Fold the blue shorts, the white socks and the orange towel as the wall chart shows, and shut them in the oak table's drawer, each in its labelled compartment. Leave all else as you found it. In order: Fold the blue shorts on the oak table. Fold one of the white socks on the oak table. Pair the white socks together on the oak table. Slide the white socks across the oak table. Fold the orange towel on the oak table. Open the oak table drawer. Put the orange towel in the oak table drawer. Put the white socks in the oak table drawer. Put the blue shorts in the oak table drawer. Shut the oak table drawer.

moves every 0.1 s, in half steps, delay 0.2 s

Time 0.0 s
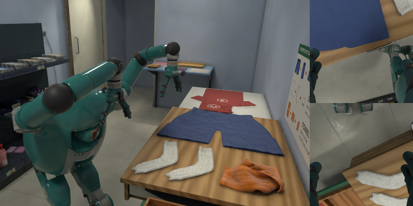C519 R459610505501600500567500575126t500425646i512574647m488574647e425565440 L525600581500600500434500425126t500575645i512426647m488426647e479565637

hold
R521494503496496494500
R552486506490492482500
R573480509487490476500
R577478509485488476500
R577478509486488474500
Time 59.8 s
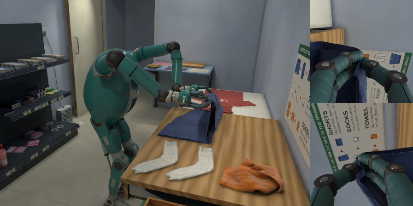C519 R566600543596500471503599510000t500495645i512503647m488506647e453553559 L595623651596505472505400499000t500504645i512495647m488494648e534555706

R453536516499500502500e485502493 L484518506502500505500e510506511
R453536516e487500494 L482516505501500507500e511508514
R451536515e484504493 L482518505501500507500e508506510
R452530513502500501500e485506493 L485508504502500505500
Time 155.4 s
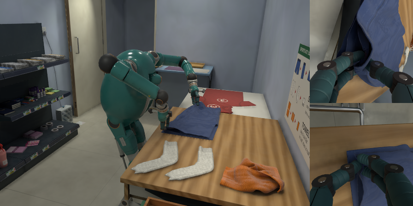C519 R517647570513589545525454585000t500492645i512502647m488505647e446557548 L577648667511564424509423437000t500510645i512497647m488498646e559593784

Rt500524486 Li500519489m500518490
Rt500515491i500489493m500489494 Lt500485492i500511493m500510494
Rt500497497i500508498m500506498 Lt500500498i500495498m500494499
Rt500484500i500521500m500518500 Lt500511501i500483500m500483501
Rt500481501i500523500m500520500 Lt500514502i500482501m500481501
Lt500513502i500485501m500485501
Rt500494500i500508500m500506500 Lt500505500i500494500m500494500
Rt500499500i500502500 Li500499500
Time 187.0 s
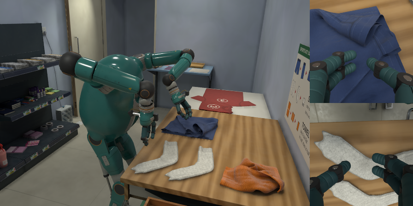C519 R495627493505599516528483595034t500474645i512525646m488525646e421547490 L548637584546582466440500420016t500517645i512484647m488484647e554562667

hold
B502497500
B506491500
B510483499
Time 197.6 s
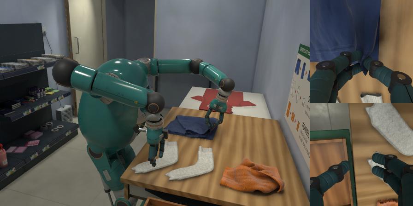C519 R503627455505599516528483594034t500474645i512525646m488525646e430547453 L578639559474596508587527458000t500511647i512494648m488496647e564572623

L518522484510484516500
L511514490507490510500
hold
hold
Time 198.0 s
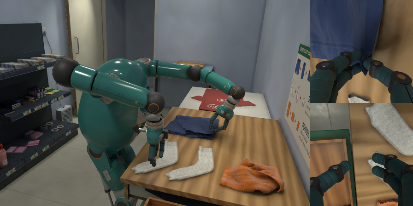C519 R503627455505599516528483594034t500474645i512525646m488525646e430547453 L582644556461591512587541472000t500510646i512494648m488496647e560580609

hold
hold
L503500499t500472484i500522488m500521489
L505502498t500480489i500514492m500512493
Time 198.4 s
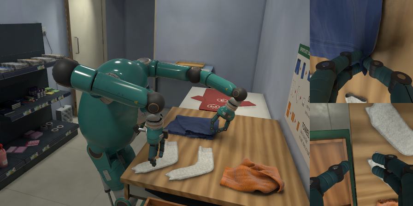C519 R503627455505599516528483594034t500474645i512525646m488525646e430547453 L582645555459591512587543474000t500510646i512494648m488496647e559581606

L505502498t500497496i500498497m500497498
L505502498t500509499i500487499m500486499
L505502498t500512500i500486500m500484500
L505502498t500512501i500487501m500486501
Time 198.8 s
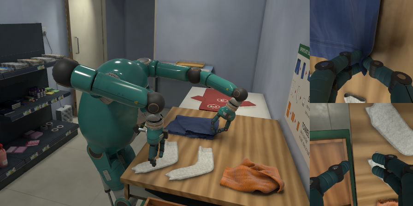C519 R503627455505599516528483594034t500474645i512525646m488525646e430547453 L583645555459591512587542474000t500510646i512493647m488495647e559581605

L507502499t500505500i500495500m500494500
L507500499t500501500m500499500
L512496497499500493500t500499500i500501500
L518492495497500488500
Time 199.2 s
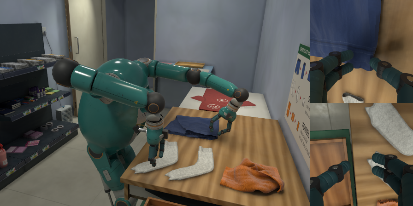C519 R503627455505599516528483594034t500474645i512525646m488525646e430547453 L584645555459591512587542474025t500522646i512479647m488480647e558582602

L521490496496500485500t500499500
L521490496494500484500
L522490495494500484500
L518488495496502485500
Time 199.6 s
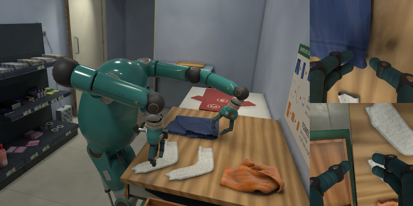C519 R503627455505599516528483594034t500474645i512525646m488525646e430547453 L588644554466593511590536473024t500521646i512480647m488480646e558580604

L503476497493510486500
L487462501491518485500
L479454502492522483500
L478454501493522486500
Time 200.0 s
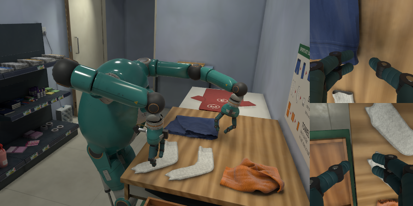C519 R503627454505599516528483594034t500474645i512525646m488525646e430547453 L591641553477597507592524469024t500521645i512480647m488480646e561576609

L478454501493522486500
L478456501491524485500
L478454501491524485500
L479458502493522486500
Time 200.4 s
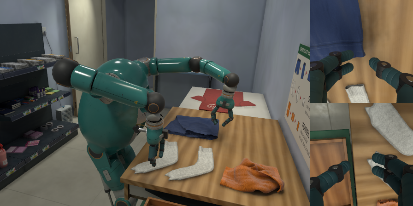C519 R503627455505599516528483594034t500474645i512525646m488525646e430547453 L588632553488599505589513455024t500521645i512480647m488480646e563566619

L487474501495512491500
L496492500499504497500
hold
hold
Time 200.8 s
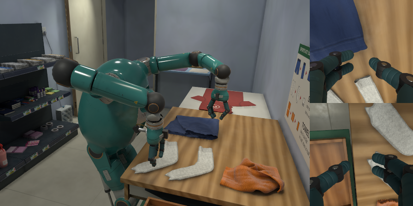C519 R503627455505599516528483594034t500474645i512525646m488525646e430547453 L583623553500600500581500441024t500521645i512480647m488480646e563560626

hold
B499498500
B498493500
B497488500
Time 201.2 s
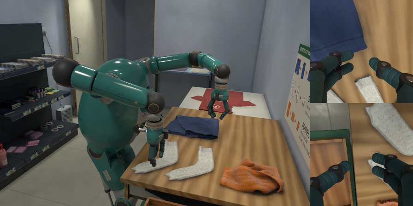C519 R503627455505599516528483594034t500474645i512525646m488525646e430547453 L583623553500600500580500440024t500521645i512480647m488480646e563560625

B496483500
B494479499
B493475499
B492471499
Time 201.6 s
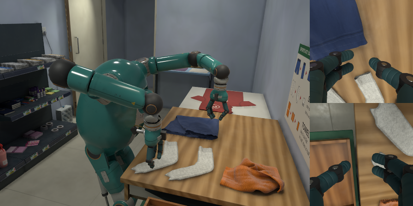C519 R501627451505599516528483594034t500474645i512525646m488525646e427547449 L581623549500600500580500440024t500521645i512480647m488480646e560560621

B491468500
B490466500
B490464499
B490463499
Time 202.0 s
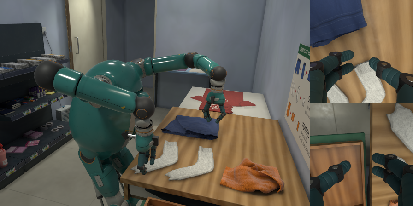C519 R494627440505599516528483594034t500474645i512525646m488525646e420547438 L574623538500600500580500440024t500521645i512480647m488480646e554560611

B490463499
B490463500
B490464500
B490465499
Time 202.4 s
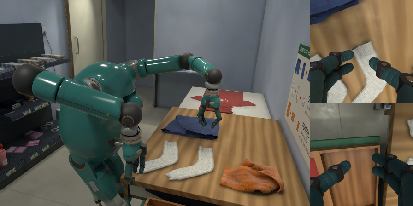C519 R485627426505599516529483594034t500474645i512525646m488525646e411547424 L565623524500600500580500440024t500521645i512480647m488480646e545560596

B491467499
B492469499
B492473500
B493477500
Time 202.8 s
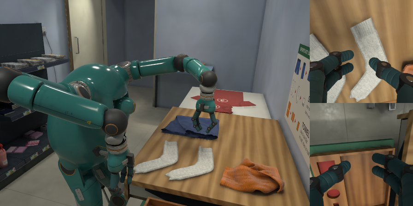C519 R476627412505599516529483594034t500474645i512525646m488525646e402547411 L557623510500600500580500440024t500521645i512480647m488480646e537560583

B495481500
B496485499
B497490500
B499495500
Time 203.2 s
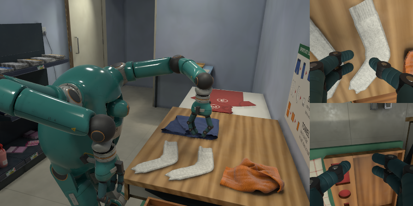C519 R470627403505599516529483594034t500474645i512525646m488525646e397547402 L551623501500600500580500440024t500521645i512480647m488480646e531560574

hold
hold
hold
hold
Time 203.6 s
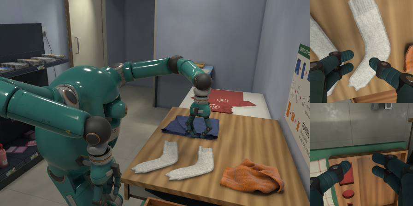C519 R469627401505599516529483594034t500474645i512525646m488525646e395547399 L549623498500600500580500440024t500521645i512480647m488480646e529560571

R503502503500502500500t500498500i500502500m500502500 L500500500500502500500t500501500i500499500m500499500
R523506528499510502500 L507506510500514500500t500507500i500493500m500493500
R543510555499518502500 L514514522498526499500
R555512569497520501500 L519518526498532499500
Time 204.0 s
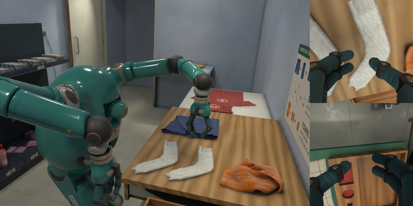C519 R469627401505599516529483594034t500474645i512525646m488525646e395548399 L550623499500600500580500440024t500521645i512480647m488480646e530560571

R555512569497522501500 L519516526498532499500
R554512566498524504500 L515516524498532499500
R554512566498524504500 L515516524496534498500
R555512567497522501500 L517518525497534501500
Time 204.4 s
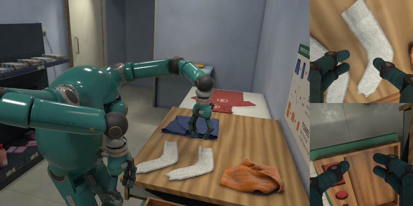C519 R478629412506599514541485590037t500472645i512527646m488527646e404557394 L553626503501600499567499426037t500528646i512473647m488473647e531562576

R555514569497522501500 L516516527497532501500
R555514569499524502500 L516516527498532499500
R555512569499524502500e592548506 L517516525498532499500
R555512567497522503500e595540514 L517516525498532499500
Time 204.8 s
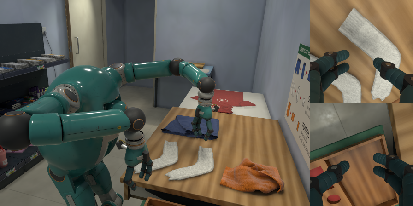C519 R491632428507599511557487581037t500472645i512527646m488527646e420571390 L556630509500600497544497410038t500528646i512473647m488473647e531565582

R554514566497522503500 L517516525498532499500
R554512566497522501500 L517514525496532498500
R554514566497524501500 L515518524498532499500
R555512567497524501500 L517516525498534499500
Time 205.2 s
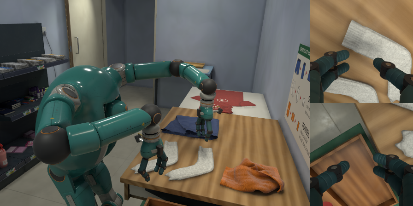C519 R503635443507599508570490570037t500472645i512527646m488527646e440581393 L560633514500600496521496402038t500528646i512473647m488473647e532568587

R555512569499522502500 L517516525498534499500
R555512567499522502500 L517516525498532499500
R551512562497520501500 L516514523498530499500
R531508538498514499500 L509510515497518501500
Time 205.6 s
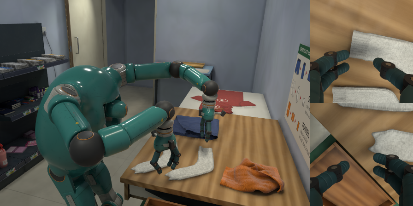C519 R515637457506600505582492557037t500472645i512527646m488527646e459588402 L564637520499600494497494400038t500528646i512473647m488473647e532570591

hold
R500500500 L498500499500502500500
L499500497
hold
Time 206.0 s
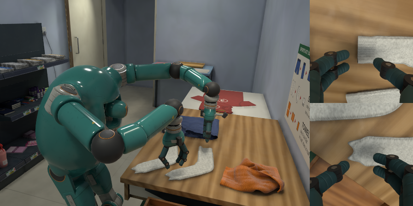C519 R522639466506600503587493548037t500472645i512527646m488527646e468590409 L566639523498600492483492402038t500528646i512473647m488473647e531572594

R500504500 L502502501
R497518501499500502500 L501518498500498500500
R497536503 L500538496
R498546505 L498548495503496499500
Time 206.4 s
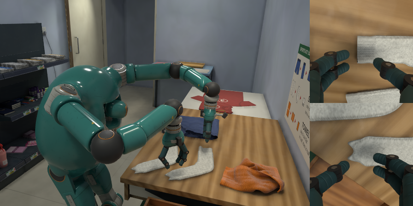C519 R522639466507600504587492549037t500472645i512527646m488527646e468590409 L566639523498600493482493402038t500528646i512473647m488473647e531572594

R498544505 L498546495
R497534503 L499534497
R500522500 L500524500
R500516500 L500516500
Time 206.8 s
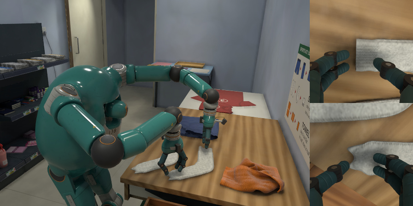C519 R521647467506600503587493549037t500472645i512527646m488527646e468595410 L565646522499600494484494401038t500528646i512473647m488473647e532576592

R500516500 L500514500
R500510500 L500510500
hold
hold
